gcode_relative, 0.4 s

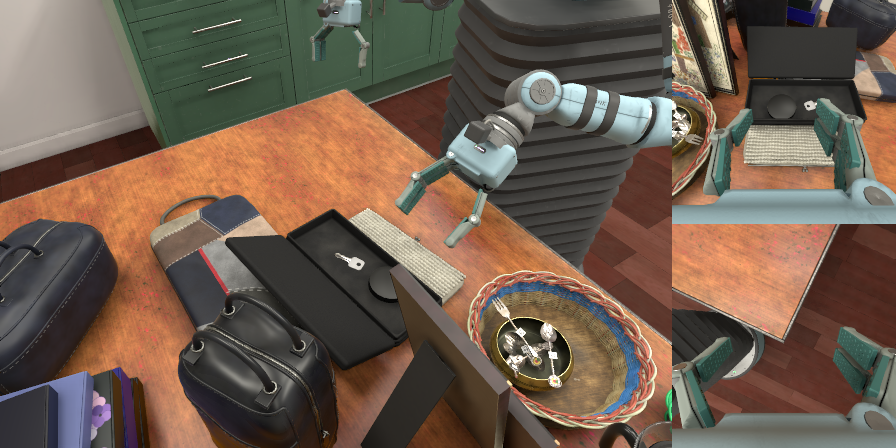R 449 -222 70, 13 26 -96, 71 -70 -9, 120. L 422 417 121, 73 38 -57, 53 -84 11, 79. Camera 616 877 597, -9 -71 -70, -99 16 -5

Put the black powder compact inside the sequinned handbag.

M2
